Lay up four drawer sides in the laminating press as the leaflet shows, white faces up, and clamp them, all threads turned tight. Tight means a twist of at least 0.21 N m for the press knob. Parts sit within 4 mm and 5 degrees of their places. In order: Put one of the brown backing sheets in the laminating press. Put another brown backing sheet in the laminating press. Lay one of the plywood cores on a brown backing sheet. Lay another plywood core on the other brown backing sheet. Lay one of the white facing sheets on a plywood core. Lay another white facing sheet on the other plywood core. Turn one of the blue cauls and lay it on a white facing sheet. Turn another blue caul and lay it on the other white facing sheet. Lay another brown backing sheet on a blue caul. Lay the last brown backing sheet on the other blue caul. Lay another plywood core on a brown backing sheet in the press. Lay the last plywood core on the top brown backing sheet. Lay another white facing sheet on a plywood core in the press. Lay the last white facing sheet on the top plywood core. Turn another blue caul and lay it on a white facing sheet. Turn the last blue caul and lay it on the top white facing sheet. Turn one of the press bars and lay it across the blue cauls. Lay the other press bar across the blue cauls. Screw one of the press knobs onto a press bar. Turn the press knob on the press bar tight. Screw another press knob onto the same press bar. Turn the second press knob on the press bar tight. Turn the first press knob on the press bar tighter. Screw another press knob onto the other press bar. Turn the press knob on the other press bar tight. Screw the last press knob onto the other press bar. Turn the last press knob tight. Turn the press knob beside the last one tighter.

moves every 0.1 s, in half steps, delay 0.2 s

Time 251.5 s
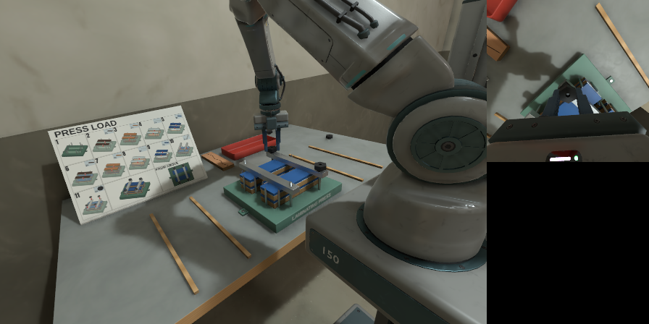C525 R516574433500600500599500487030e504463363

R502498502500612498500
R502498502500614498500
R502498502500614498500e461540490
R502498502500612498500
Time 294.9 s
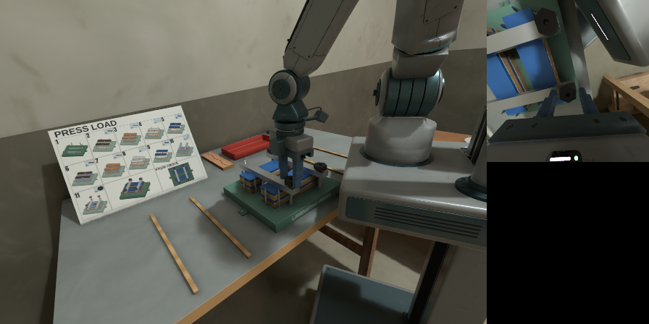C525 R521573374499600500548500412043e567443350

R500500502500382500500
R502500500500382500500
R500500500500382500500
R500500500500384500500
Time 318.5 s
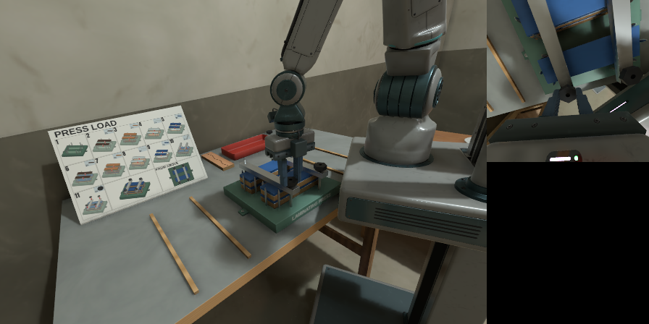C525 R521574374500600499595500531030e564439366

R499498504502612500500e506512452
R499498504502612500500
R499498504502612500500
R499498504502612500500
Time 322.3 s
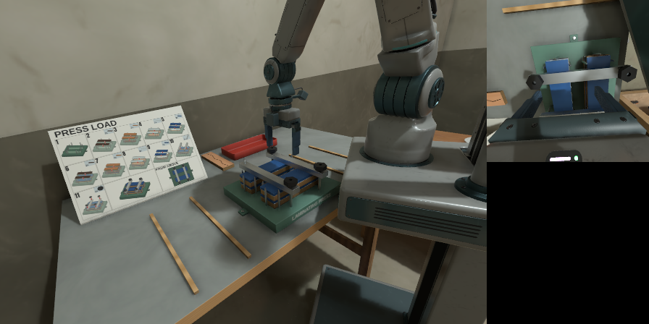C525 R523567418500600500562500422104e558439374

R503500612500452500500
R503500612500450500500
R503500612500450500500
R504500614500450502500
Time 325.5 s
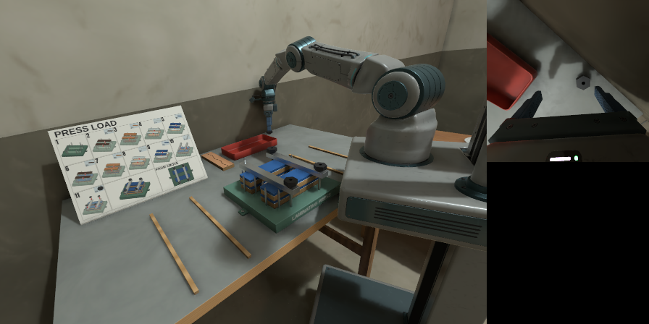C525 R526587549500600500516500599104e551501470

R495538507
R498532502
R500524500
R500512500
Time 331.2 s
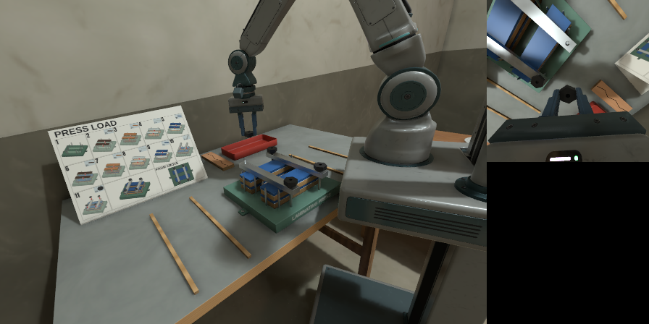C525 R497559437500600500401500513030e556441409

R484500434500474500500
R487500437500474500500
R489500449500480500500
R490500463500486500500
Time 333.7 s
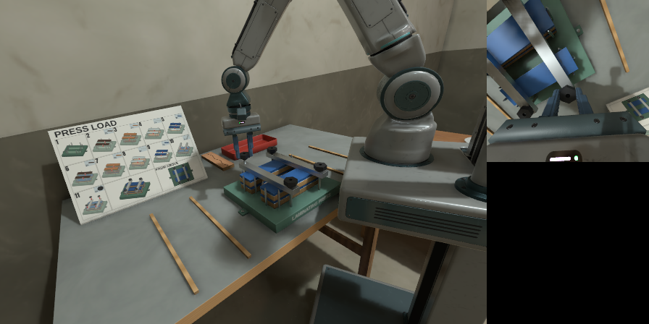C525 R492570415500600500402500482030e549444406

R500514500
R500512500e489504496
R500508500e492502493
hold
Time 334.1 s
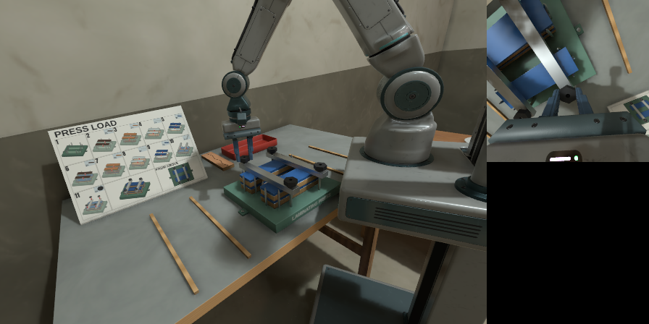C525 R492573415500600500402500482030e546446406

hold
hold
R500508500500546500500
R500508500500590500500
R500508500500614500500
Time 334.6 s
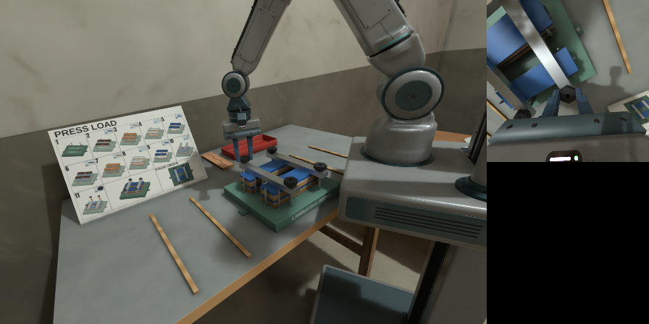C525 R492573415500600500402500482030e546446405

R502508500500616500500
R502508502502616500500
R502508502502616498500
R502508500500616498500
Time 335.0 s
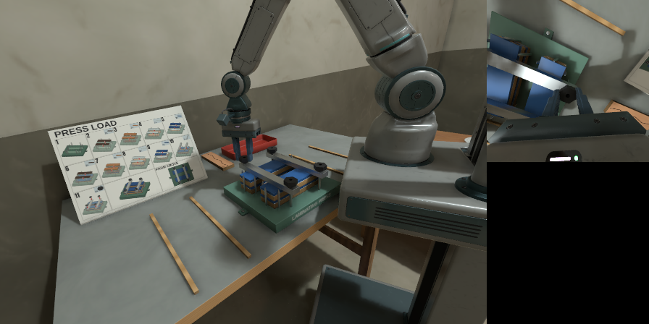C525 R492573415500600500414500550030e545445400

R502508500500616498500
R502508500502616498500e485508458
R504506499502616498500e485510456
R504506499500616498500
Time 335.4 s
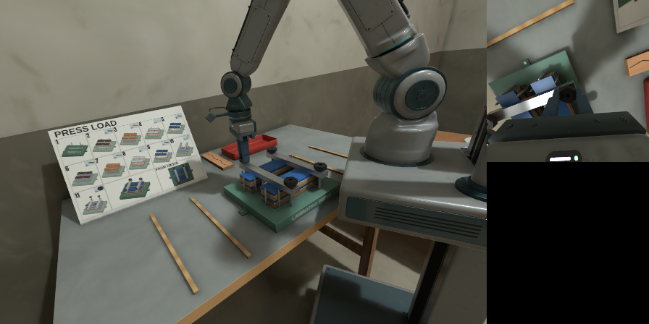C525 R492573415499600500477500597030e543446394

R504506499500616498500
R504506499500616498500
R502506500500616498500
R502506498500616498500
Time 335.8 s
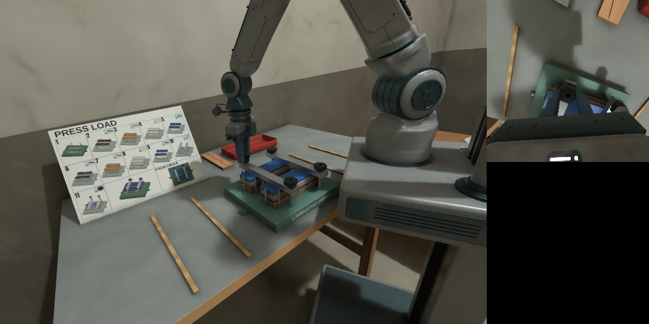C525 R492573415499600500555500583030e541447386

R502506498500616498500e480518453
R502506498500616498500
R502506498500616498500
R502506498500616498500
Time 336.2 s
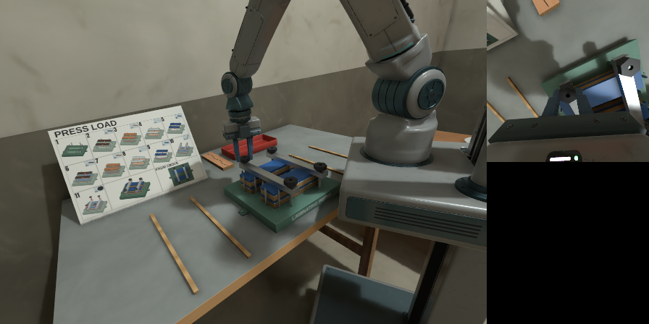C525 R492573415499600500599501517030e539449378

R500506498500616498500
R500506498500616498500
R500506498500616500500e479532451
R500506498500616500500
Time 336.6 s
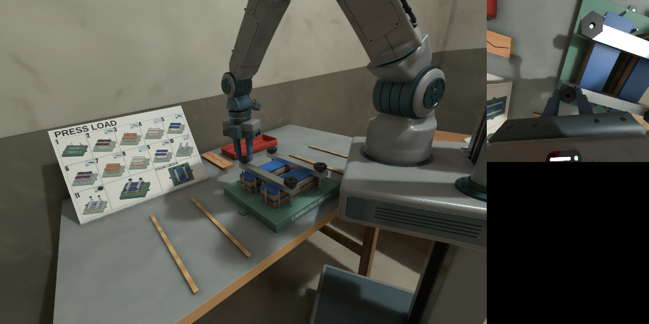C525 R492573415500600501580501439030e536453369

R498506500500608500500
R498506500498570500500
R498506500500528500500
R498504500500506500500
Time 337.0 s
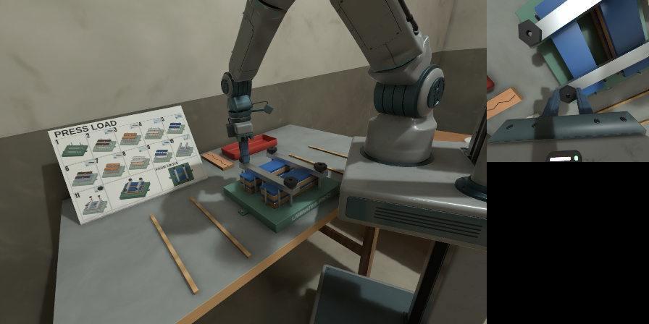C525 R492573415500600500512500401030e533459360

hold
hold
R500500500
hold
hold
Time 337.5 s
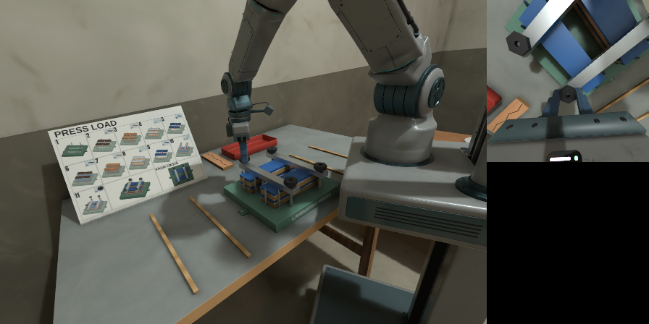C525 R492573415500600500500500400030e532460359

hold
R500500500500500500513
hold
hold
hold
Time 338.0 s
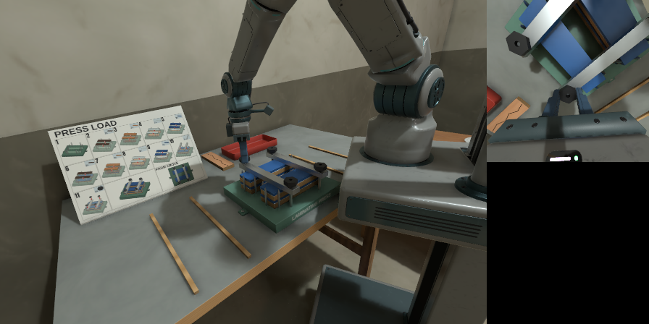C525 R492573415500600500500500400039e532460359

R500500500500498500500
R498502500498464500500
R498504500498418500500
R500504502500390500500
R500502502500384500500
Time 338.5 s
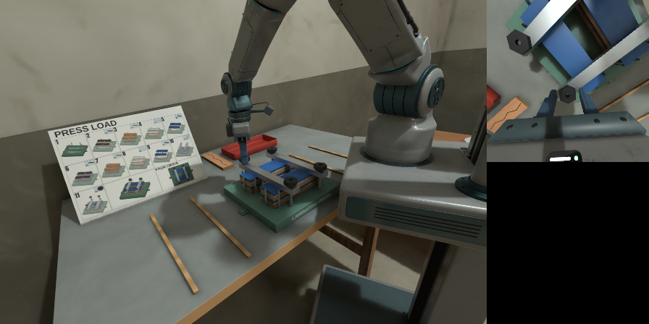C525 R492573414500600500509500400043e532459360

R500500500500382500500
R500498500498382500500
R502498500498382500500e513482540
R500500500500384500500
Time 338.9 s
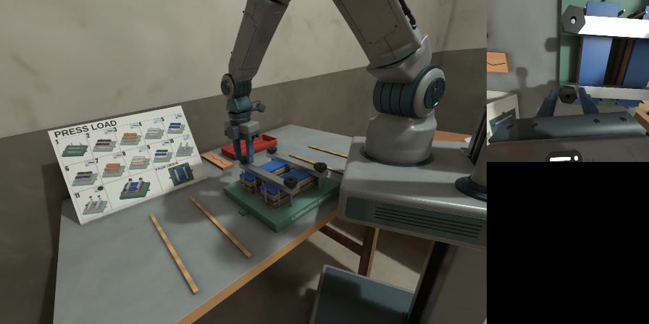C525 R492574415500600500578500437043e535453370

R500502498500384500500
R500500500500382500500
R500498502498382500500
R500500500498384500500
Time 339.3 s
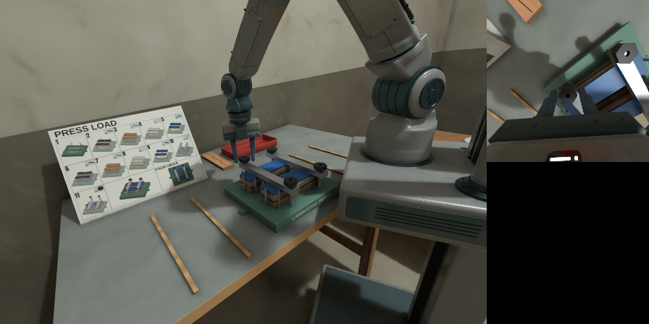C525 R492574414500600500599500516043e538450378

R500500500500384500500
R500500500500382500500
R500500500500382500500
R500500500500384500500e509496531
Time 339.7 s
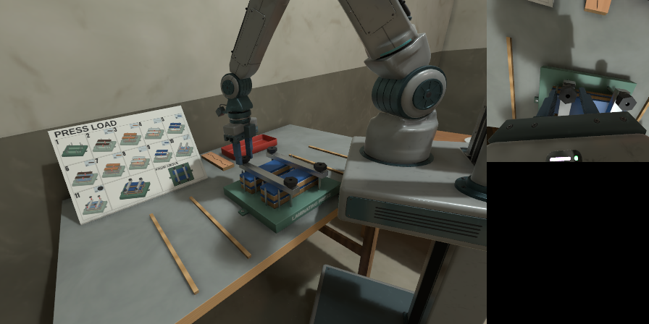C525 R492574415500600500554500584043e540447387

R502500500498384500500
R502500498498384500500
R500500500500384500500
R500500500500386500500
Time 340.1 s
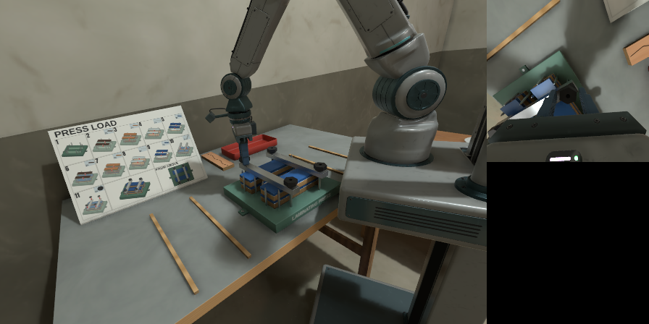C525 R492574415500600500474500596043e542446394

R500498500500420500500
R500498502500464500500
hold
hold
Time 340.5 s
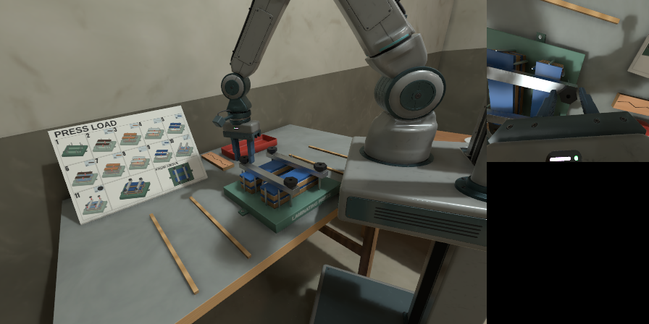C525 R492574415500600500415500553043e544446401

R500500500500502500473
hold
hold
hold
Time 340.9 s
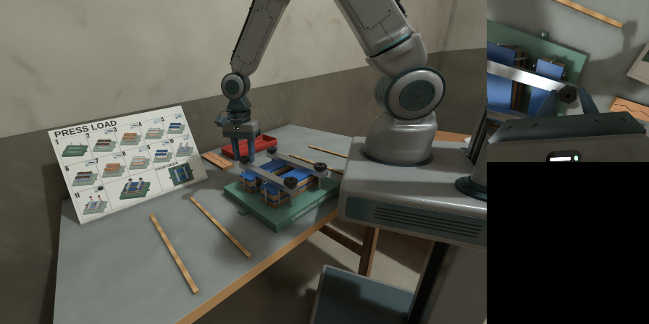C525 R492574415500600500414500550032e544446401

R502500500498504500500
R502500500500536500500
R502500500500580500500e491502469
R502500500500608500500
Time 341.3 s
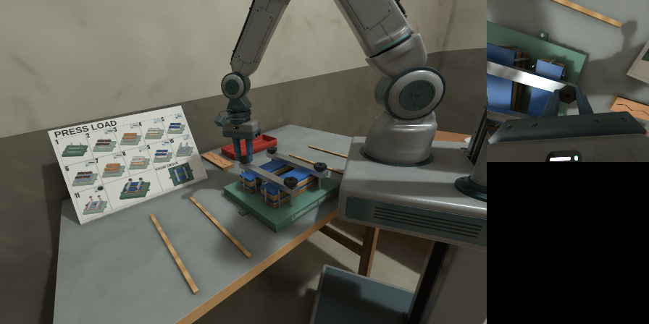C525 R492574415500600500415500553030e544446401

R502500500500616500500
R500500500500616500500
R500500500500616498500
R500500500500614498500
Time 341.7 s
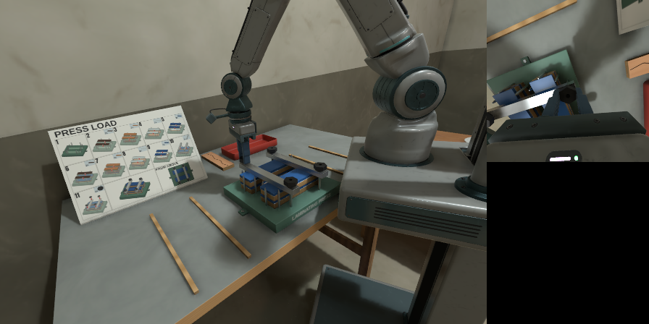C525 R492574415500600500474500596030e543446395

R502500500502614500500
R502500500502614498500
R502500500500614498500
R500500500500614498500e485512456
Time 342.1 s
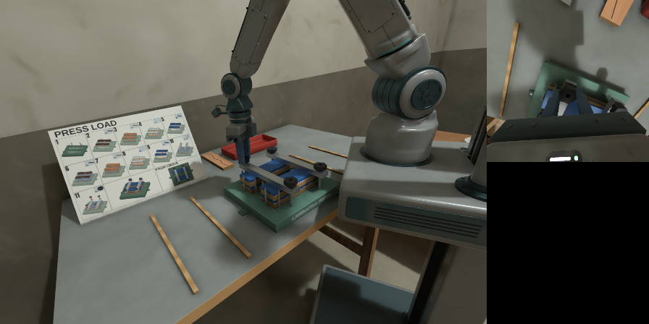C525 R492574415499600500553500585030e541447388

R500500500500616498500
R500500500500616498500
R500500500500614498500
R500500500500614498500
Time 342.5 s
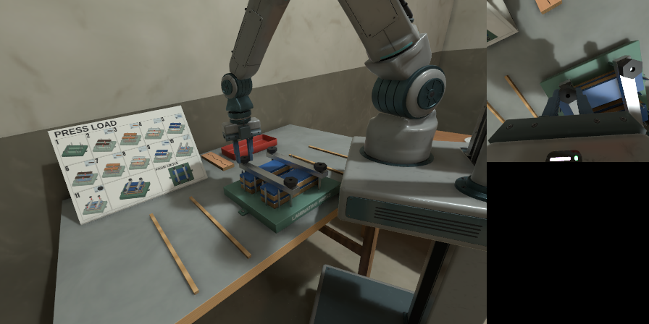C525 R492574415499600500598501519030e538449380

R500500500500614498500
R500500500500614498500e483526450
R500500500500614498500
R500500500500614498500
